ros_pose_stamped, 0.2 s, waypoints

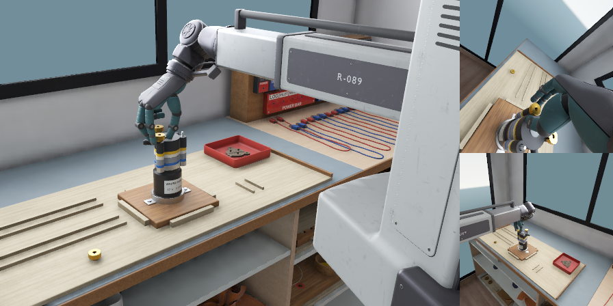R 593 345 199, 1 -2 -100, -25 97 -2, 28, tips 14 26 122, 24 69 123, 6 69 123, -8 32 78, -18 32 70. Base. Camera -399 533 572, 87 -31 -38, -32 -95 3
pose: {position: {x: 0.5935, y: 0.3448, z: 0.1989}, orientation: {x: -0.128, y: 0.992, z: -0.010, w: 0.006}}
gripper: {position: 0.0280}
thumb: {thumb_x: 0.0144, thumb_y: 0.0257, thumb_z: 0.1218}
index: {index_x: 0.0240, index_y: 0.0686, index_z: 0.1231}
middle: {middle_x: 0.0057, middle_y: 0.0688, middle_z: 0.1232}
ring: {ring_x: -0.0084, ring_y: 0.0316, ring_z: 0.0777}
little: {little_x: -0.0181, little_y: 0.0324, little_z: 0.0696}
base: {forward: 0.0000, left: 0.0000, turn_left: 0.000}

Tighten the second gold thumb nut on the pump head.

pose: {position: {x: 0.5942, y: 0.3453, z: 0.1994}, orientation: {x: -0.384, y: 0.923, z: -0.006, w: 0.000}}
gripper: {position: 0.0284}
thumb: {thumb_x: 0.0142, thumb_y: 0.0251, thumb_z: 0.1214}
index: {index_x: 0.0240, index_y: 0.0685, index_z: 0.1231}
middle: {middle_x: 0.0058, middle_y: 0.0685, middle_z: 0.1232}
ring: {ring_x: -0.0083, ring_y: 0.0313, ring_z: 0.0768}
little: {little_x: -0.0179, little_y: 0.0327, little_z: 0.0702}
base: {forward: 0.0000, left: -0.0002, turn_left: 0.000}
